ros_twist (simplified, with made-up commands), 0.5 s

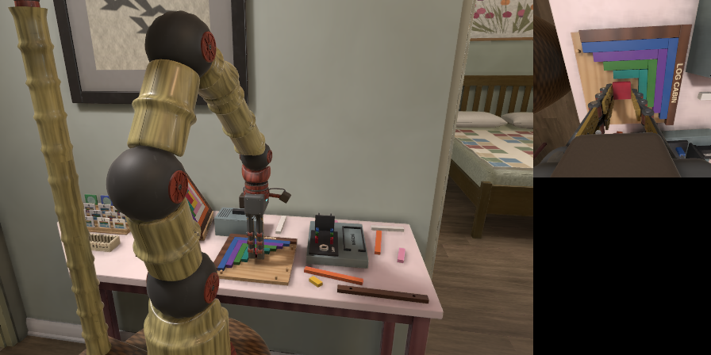R 408 39 54, 0 0 -100, 97 25 0, 35. Base. Camera -419 -391 596, 85 41 -33, 43 -90 -1

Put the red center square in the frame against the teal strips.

twist: {linear: {x: -0.002, y: 0.002, z: -0.032}, angular: {x: 0.00, y: 0.01, z: 0.00}}
gripper: {position: 0.045}
cmd_vel: {linear: {x: 0.000, y: 0.000}, angular: {z: 0.000}}
